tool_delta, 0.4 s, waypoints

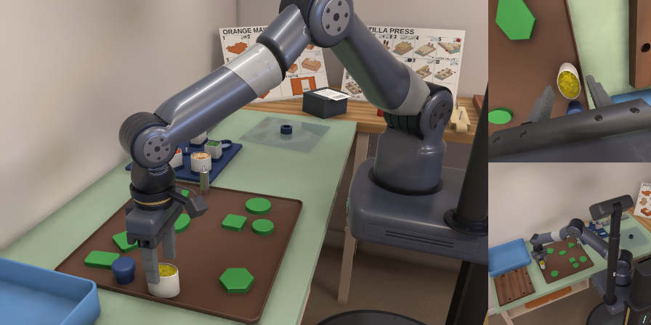R -139 473 589, 1 100 -1, -26 -1 -97, 55. Base. Camera 537, 0 44 90, 100 0 0

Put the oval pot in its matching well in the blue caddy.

R500500523500500499500 B500500500
